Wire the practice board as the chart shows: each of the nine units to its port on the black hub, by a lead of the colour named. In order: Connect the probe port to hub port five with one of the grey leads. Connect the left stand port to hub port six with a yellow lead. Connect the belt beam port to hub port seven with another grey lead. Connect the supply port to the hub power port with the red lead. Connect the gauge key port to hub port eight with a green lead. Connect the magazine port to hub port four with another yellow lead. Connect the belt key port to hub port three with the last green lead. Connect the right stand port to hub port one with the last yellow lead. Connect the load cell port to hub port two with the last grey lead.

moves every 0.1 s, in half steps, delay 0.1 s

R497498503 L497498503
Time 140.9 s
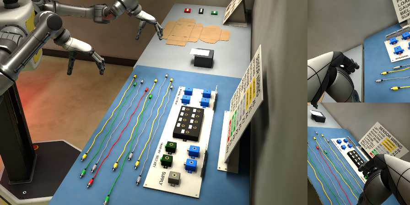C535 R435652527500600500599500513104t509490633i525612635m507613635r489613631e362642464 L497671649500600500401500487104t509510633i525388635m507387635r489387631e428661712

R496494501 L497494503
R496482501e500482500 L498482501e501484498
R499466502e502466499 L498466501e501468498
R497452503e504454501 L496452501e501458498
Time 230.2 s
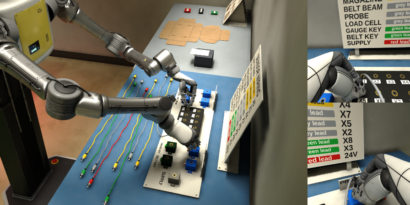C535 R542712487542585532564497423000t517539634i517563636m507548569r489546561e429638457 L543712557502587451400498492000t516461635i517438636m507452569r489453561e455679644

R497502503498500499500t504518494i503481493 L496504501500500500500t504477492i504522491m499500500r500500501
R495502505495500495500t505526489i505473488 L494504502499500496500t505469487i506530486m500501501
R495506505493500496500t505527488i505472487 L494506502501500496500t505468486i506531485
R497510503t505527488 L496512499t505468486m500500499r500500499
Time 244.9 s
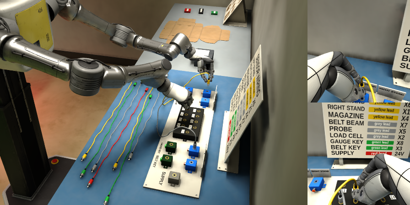C535 R539704544532585541582497442001t516538635i518562636m507549568r489546561e444632480 L571704596519585451406502466001t517462634i518438636m507451568r489453560e459670654

Rm500499503r500499502
R496500499 L498498499m500500502r500501502
R497506497i501494498m500500502r500499502 L498506499
R498514494502500501500 L496512499
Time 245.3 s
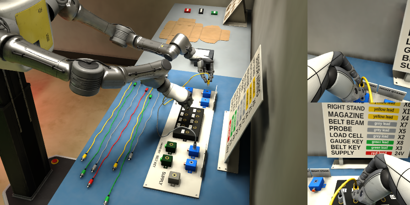C535 R539704544532585541582497442001t516537635i517562636m507548570r489546562e444632480 L571704596519585452406502466001t516462634i517437636m507452571r489455563e459670654

R499518496 L496518499502500499500
R498518499501500502500 L498518499
R498518499 L498518499e502500493
R496516499 L496514499
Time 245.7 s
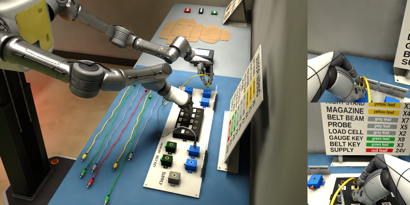C535 R540708543531586541582498442001t516537635i517562636m507548571r489545564e443634481 L571708596519586452406502466001t516462634i517437636m507452571r489455563e458672653

R496512499 L498510499
R497510497 L498508499
R497508497 L496508499
R496506499 L496506499
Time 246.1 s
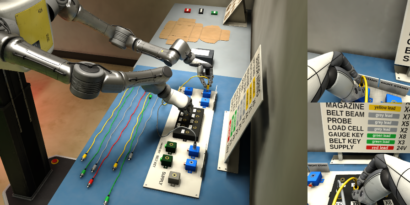C535 R540712544531586541582498442001t516538635i517562636m507548571r489545564e443636482 L571711596519586452406502466001t516462634i517437636m507452571r489455563e458672653

R496506499t501507499i501493498 Lt502493498i501507498r500500501
Rt501509498i501491497r500501499 Lt502492498i501508498
Rt502510498i502490497m500500498 Lt502491497i502509497m500500499r500499499
Rt502511497i502489497r500501498 Lt502490497i502510497m500500498r500499498
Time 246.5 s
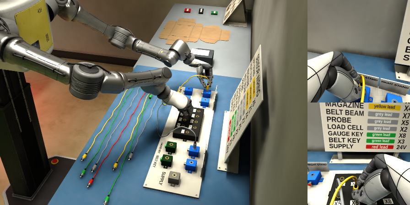C535 R539712543531586541582498442001t516538635i517562635m507548571r489545563e443637482 L571712596520586452406503466001t517462634i517437636m507452571r489455564e458673653

Rt502512496i502488496m500500497r500501498 Lt502489496i502512496m500500497r500499497
Rt502515495i502485494m500500499 L497502497t502485495i502515495
R499502502498500501500t503524491i504476490 L497502497504500499500t504477491i504524490m500500499
R499504502496500501500t504529488i505473487 L496502495506500498500t504472488i505528487
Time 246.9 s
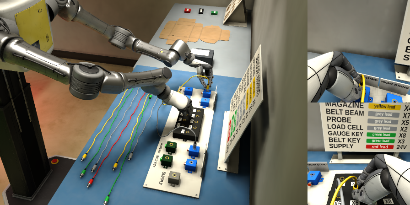C535 R539712543531586541581498442000t516538635i517562635m507548569r489546561e443637482 L571712596520586452406503466000t517461634i517438636m507452569r489454561e458673653

R499508502496500501500t504529488m500500499 L497508497t504472488i506528487
R498512501t504529488i505473487 L497512497t504472488m500499499
R498516499t504529488 L498516499t504473488r500499499
R498520499t504529488r500500499 L499520498t504473488
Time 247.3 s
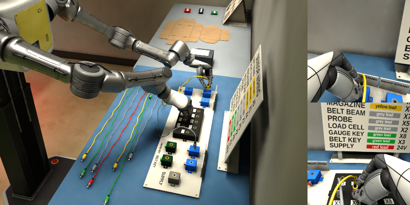C535 R540713544531587540582497442000t517539634i518561635m507548568r489546561e444637484 L571712596521586454406504466000t517460634i517438636m507452569r489454561e458673652

R498522499t504528488 L499522498t504473488
R500522500t504528488 L498522499t504474489i506529487
Rt504528488 Lt504474489
Rt503529487 L499514498t504474489
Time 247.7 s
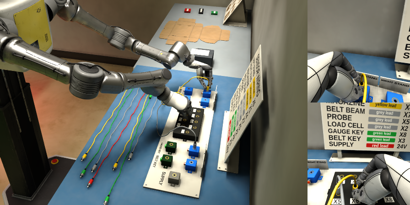C535 R539715543531586540581497442000t517539634i518561635m507548568r489546560e444638484 L571714596521586454406505466000t517460633i517438636m507451568r489453560e457673651

R500510500t503529488 L499510498t504474489
R500506500t503529488 L499506498t504473489
Rt503529488 Lt504473489
Rt503529487 Lt504473488
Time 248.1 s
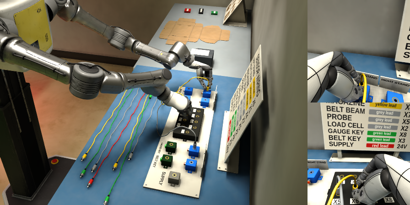C535 R539715543531586540582497442000t517539634i518561635m507548568r489546560e444638484 L571714596521586454406505466000t517460634i517438636m507451568r489453560e458673651

Rt503529487 Lt504473488
Rt503529488 Lt504473488
Rt503529488 Lt504473488
Rt503529488 Lt504473488
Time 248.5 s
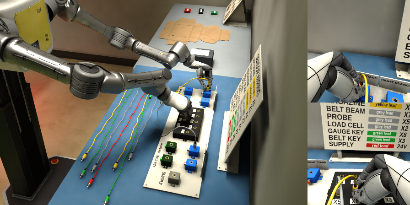C535 R539715543531587540582497442000t517539634i518561635m507548568r489546560e444638484 L571714596521586454406504466000t517460634i517438636m507451568r489453560e457673651

Rt503529488 Lt504473488
Rt502522492i503480491 L498506499t503479492i504522491
R498502501t501508498i501493498 L498502499t501493498i501508498
R498498499t500499500i499500500 L498498501t500501500i500499500
Ri499501500
Ri499501500 Lt500500499
